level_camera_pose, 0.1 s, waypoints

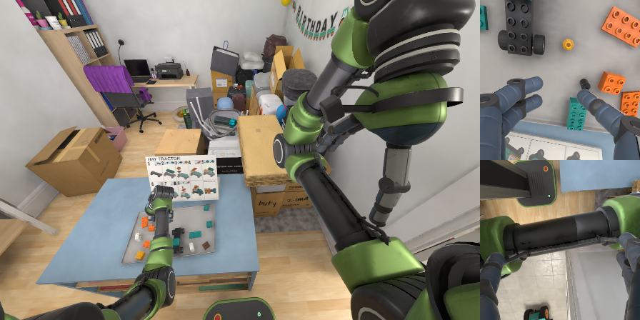R 180 202 174, 0 100 0, -8 0 100, 126, tips 0 -75 146, 12 74 147, -12 74 147. L -409 837 392, 2 100 -1, -98 2 -19, 39, tips 0 28 145, 12 -28 147, -12 -28 147. Base. Camera 1703, 0 70 71, 100 0 0
R545550294500600500492500600126t500500500i500500500m500500500 L398709348502600499402502481039t500500500i500500500m500500500 B500500500

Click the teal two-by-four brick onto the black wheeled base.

R545550293500600500492500600126 L390711358502600500401502483039i500501500m500501500 B500499500
